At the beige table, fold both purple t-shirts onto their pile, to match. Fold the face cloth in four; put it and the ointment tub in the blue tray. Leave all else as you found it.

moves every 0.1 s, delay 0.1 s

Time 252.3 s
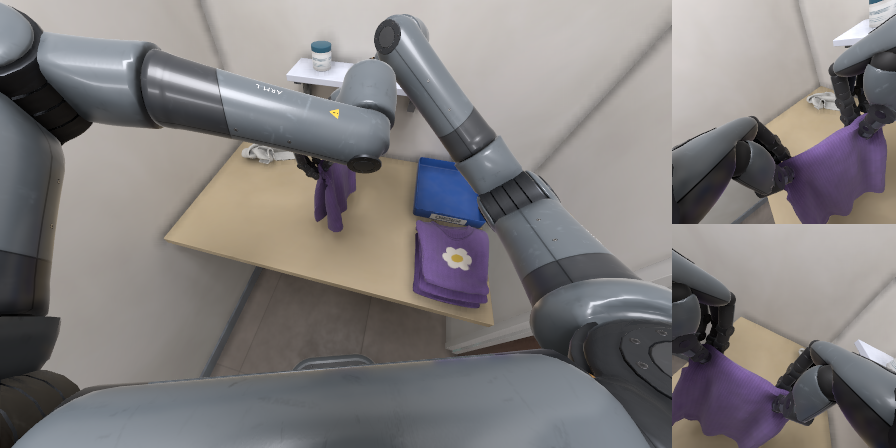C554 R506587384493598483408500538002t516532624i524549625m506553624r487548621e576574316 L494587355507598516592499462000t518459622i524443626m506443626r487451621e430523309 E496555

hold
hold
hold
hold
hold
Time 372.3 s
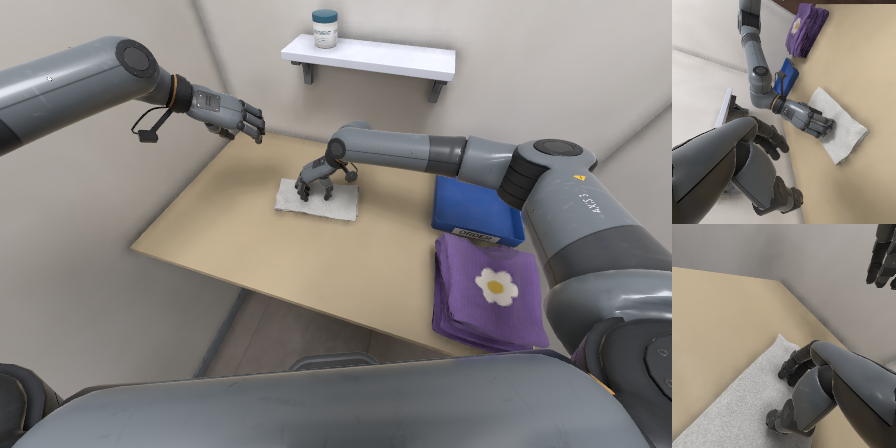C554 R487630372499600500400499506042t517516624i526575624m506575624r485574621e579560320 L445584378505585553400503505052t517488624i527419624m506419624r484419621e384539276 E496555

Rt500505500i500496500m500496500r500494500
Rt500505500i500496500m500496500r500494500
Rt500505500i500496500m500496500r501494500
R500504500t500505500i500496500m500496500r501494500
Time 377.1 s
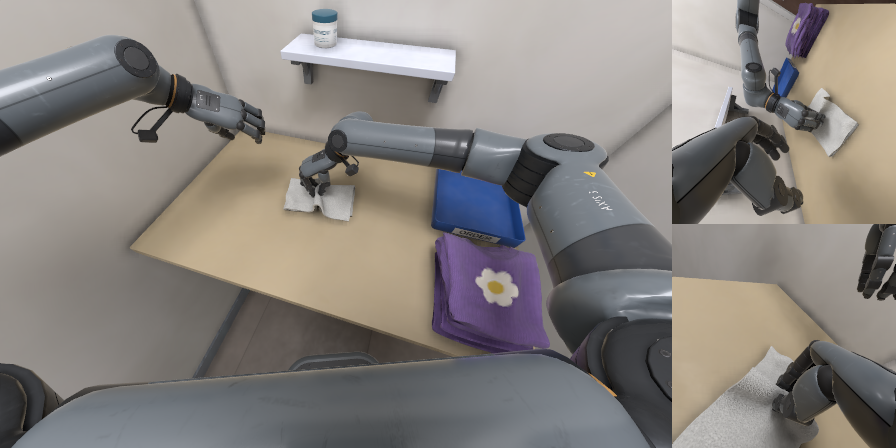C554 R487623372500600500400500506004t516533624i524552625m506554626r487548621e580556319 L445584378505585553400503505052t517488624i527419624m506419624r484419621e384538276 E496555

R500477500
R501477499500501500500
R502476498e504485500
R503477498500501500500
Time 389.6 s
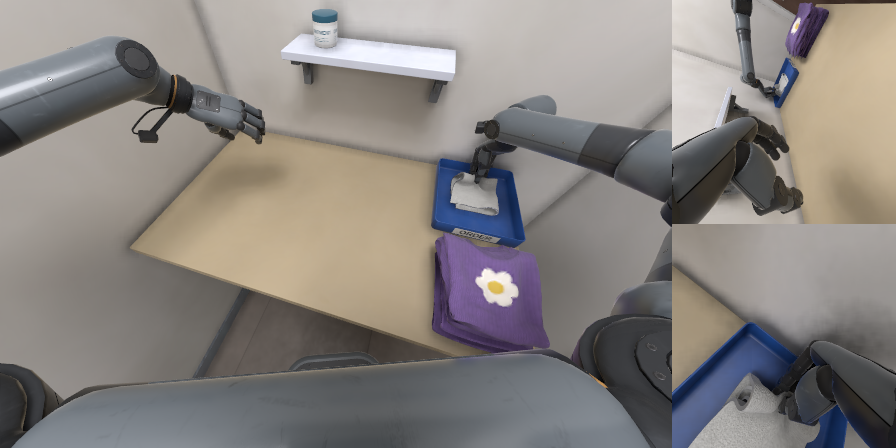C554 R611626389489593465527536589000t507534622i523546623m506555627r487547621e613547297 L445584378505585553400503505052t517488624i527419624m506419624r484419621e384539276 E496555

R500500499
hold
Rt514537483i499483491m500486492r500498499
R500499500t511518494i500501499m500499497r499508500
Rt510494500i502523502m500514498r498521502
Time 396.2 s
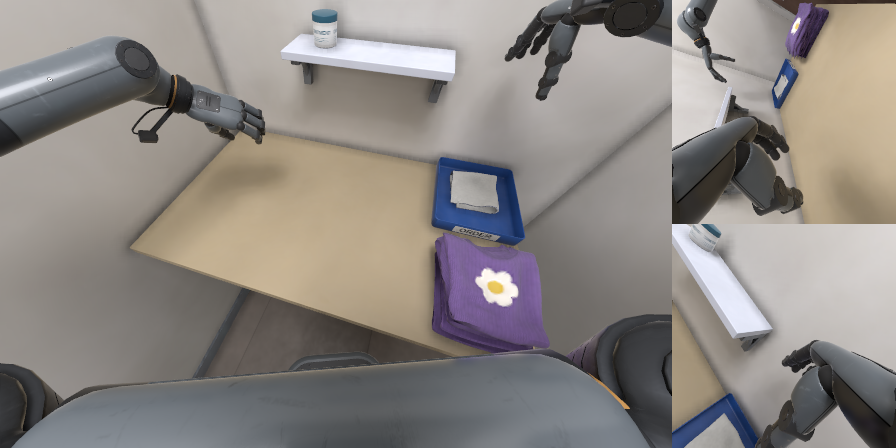C554 R591546376513597519491482598096t517487622i529603625m506607625r482606621e624523263 L445584378505585553400503505052t517488624i527419624m506419624r484419621e384539276 E496555

R461482508499487494500
R460482508500487493500
R459485508500487493500
R458485508500487494500
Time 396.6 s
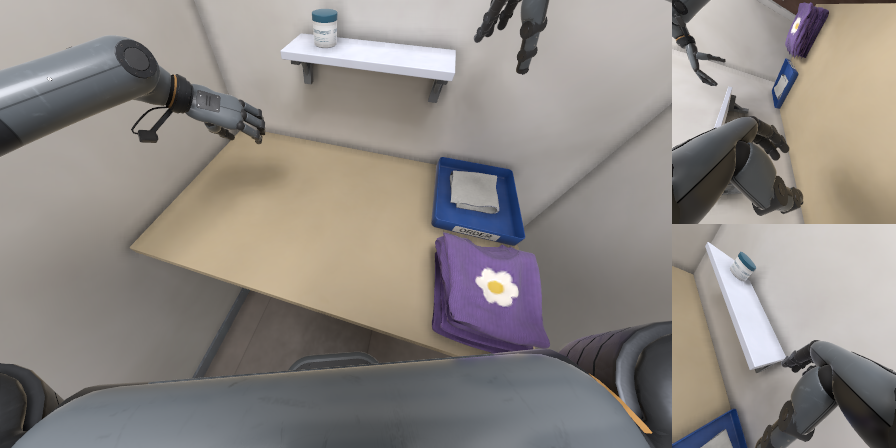C554 R574538379519596520471487595096t517487622i529602625m506607625r482607621e621522275 L445584378505585553400503505052t517488624i527419624m506419624r484419621e384538276 E496555

R457486509500487494500
R456487510500487493500
R457489510501487493500
R457490509501487494500
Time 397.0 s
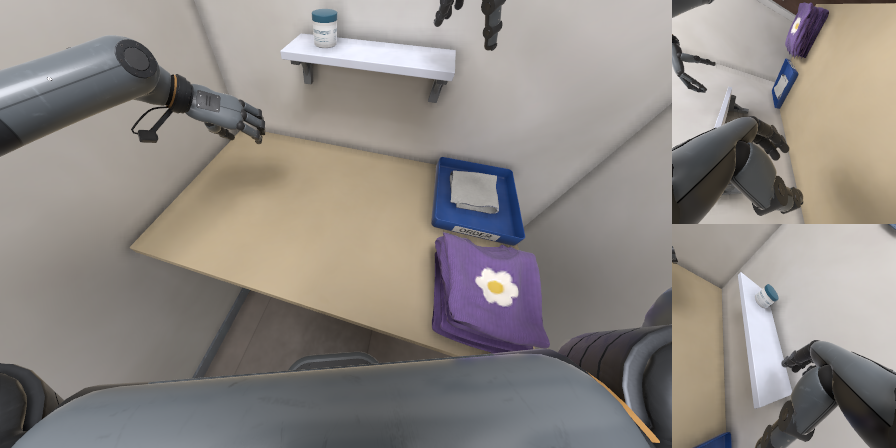C554 R554531384525594524450491586096t517487622i529602625m506607625r482607621e611520292 L445584378505585553400503505052t517488624i527419624m506419624r484419621e384538276 E496555

R457491509500487494500
R458492510501487494500e474492524
R459494511502487495500
R459494513502487496500
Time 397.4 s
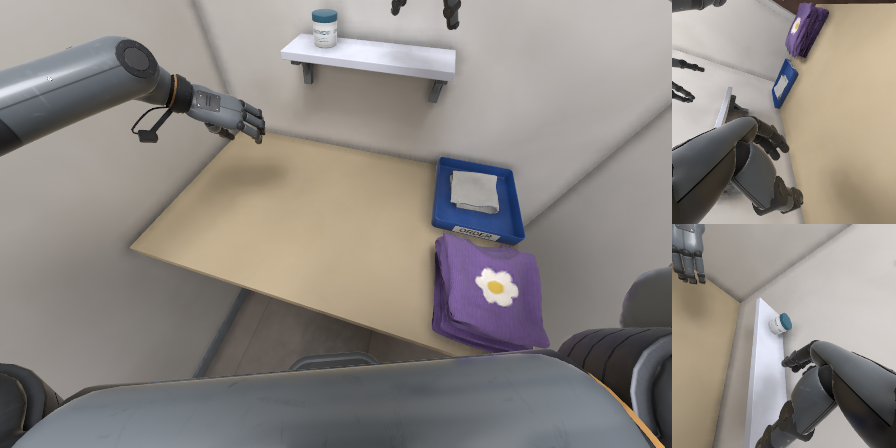C555 R535528388528591530433496574096t517487622i529602625m506607625r482607621e600518303 L445584378505585553400503505052t517488624i527419624m506419624r484419621e384539276 E496555

R460495516503488497500
R460495519503488497500
R461496521503488497500
R462496523503488497500
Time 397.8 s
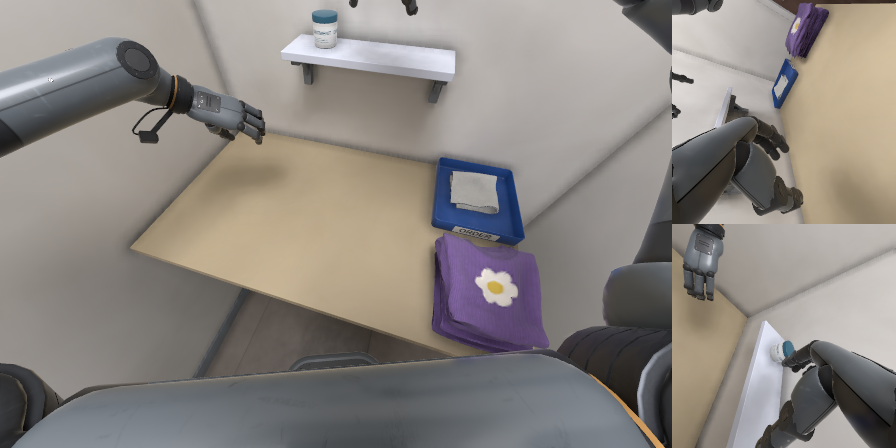C554 R520526395527589537422498563096t517487622i529602625m506607625r482607621e589517310 L445584378505585553400503505052t517488624i527419624m506419624r484419621e384539276 E496555

R463497525504488497500e462497514
R464498526504488497500
R467498526503488497500
R472501525503491498500
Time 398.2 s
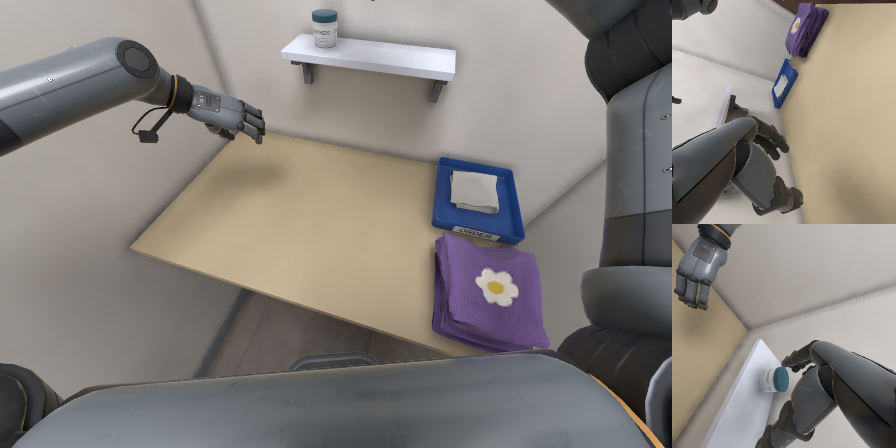C554 R504524405524586545412499548096t517487622i529602625m506607625r482607621e572516316 L445584378505585553400503505052t517488624i527419624m506419624r484419621e384539276 E496555

R477504523503494499500
R484505519502496500500
R490503514501497500500
R496501507
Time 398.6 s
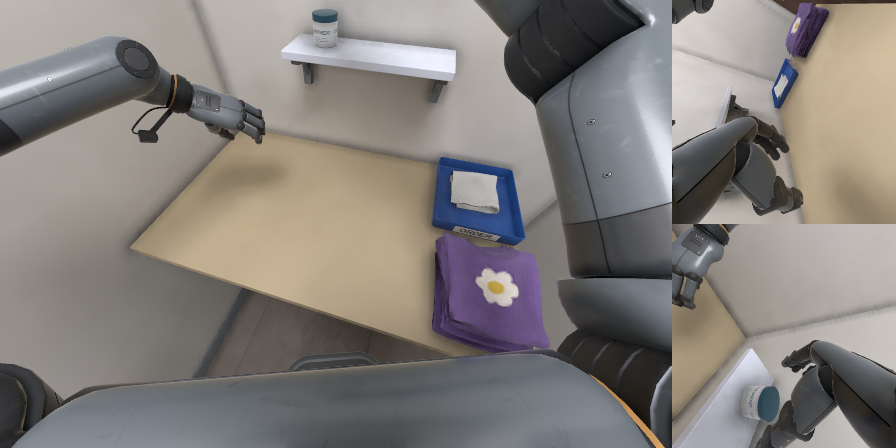C555 R493526415521584550407501538096t517487622i529602625m506607625r482607621e555517318 L445584378505585553400503505052t517488624i527419624m506419624r484419621e384538276 E496555

hold
hold
hold
hold
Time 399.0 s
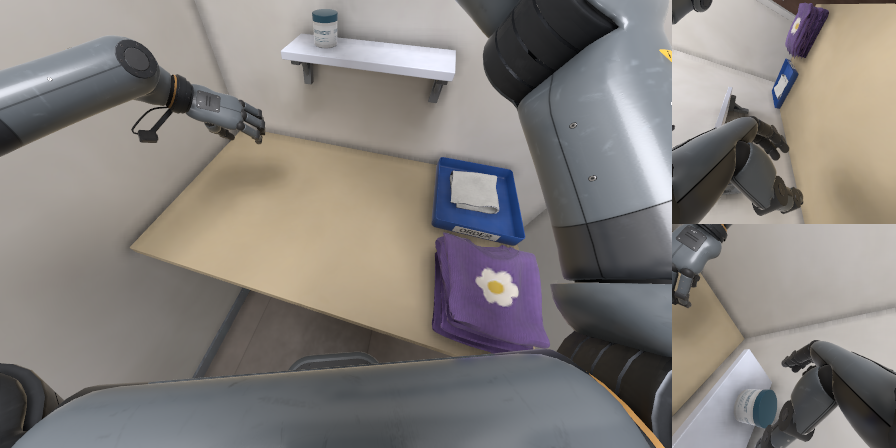C554 R492526417520584550407501537096t517487622i529602625m506607625r482607621e552518318 L445584378505585553400503505052t517488624i527419624m506419624r484419621e384539276 E496555

hold
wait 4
Rr500498500
Rr502480501
Rr504449488
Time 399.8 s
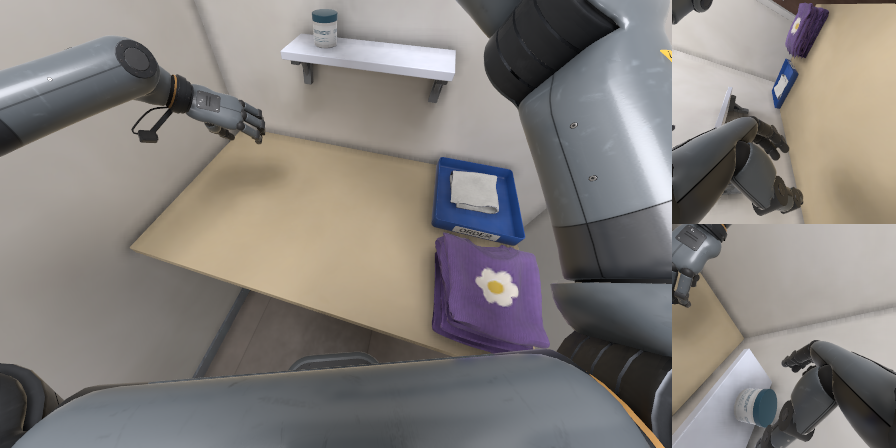C554 R492526417520584551407500537096t517487622i529602625m506607625r482605621e552518318 L445584378505585553400503505052t517488624i527419624m506419624r484419621e384539276 E496555

Rr505439458
Rr503460449
Rr500487463
Rr500498488
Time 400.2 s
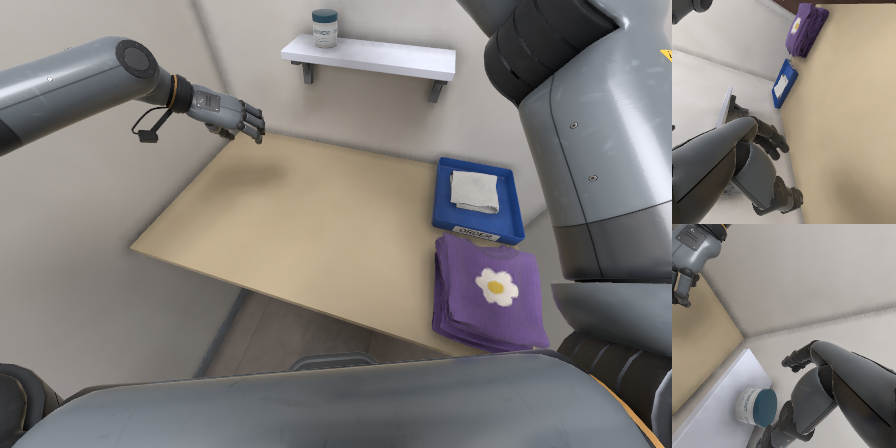C554 R492526417520584551407500537096t517487622i529603625m506607625r487541576e552518318 L445584378505585553400503505052t517488624i527419624m506419624r484419621e384539276 E496555

Rr500500495
Rr500500497
hold
hold
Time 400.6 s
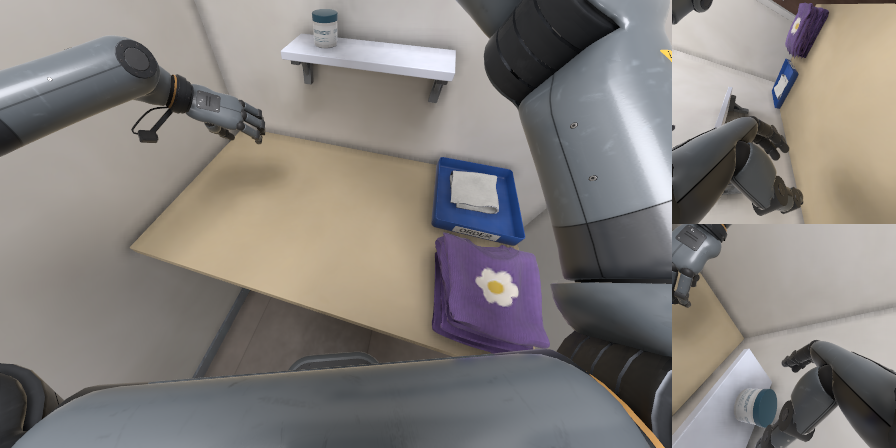C554 R492526417520584551407500537096t517487622i529603624m506607625r487540567e552518318 L445584378505585553400503505052t517488624i527419624m506419624r484419621e384539276 E496555

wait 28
Rt500505502i500501500m500499500
R501502501i500497501m500495500
R501504503
R502507505m500496500
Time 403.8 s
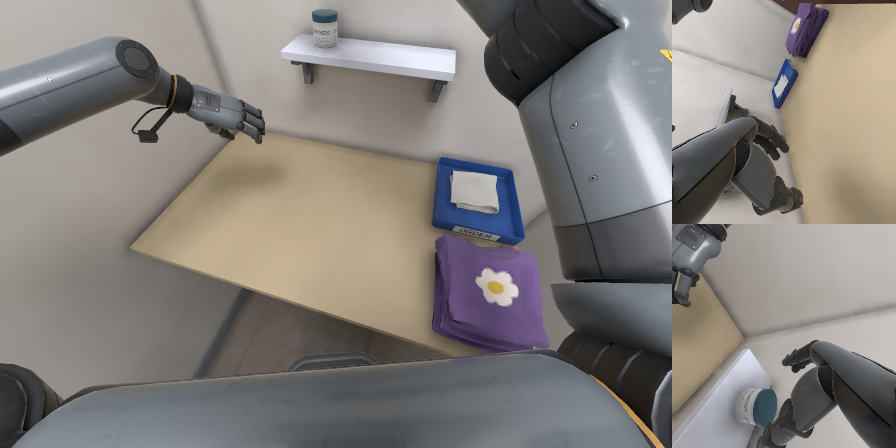C554 R492527417520584551407500537096t517491623i529602625m506604625r487540567e552518319 L445584378505585553400503505052t517488624i527419624m506419624r484419621e384539276 E496555

R502509507t500505501m500501500r500500499
R503512508t500511502i500496501m500498500r500500498
R503513508t500502501i500501500m500499500r500500499
R504514509t500496499i500501499m500498500r500500501
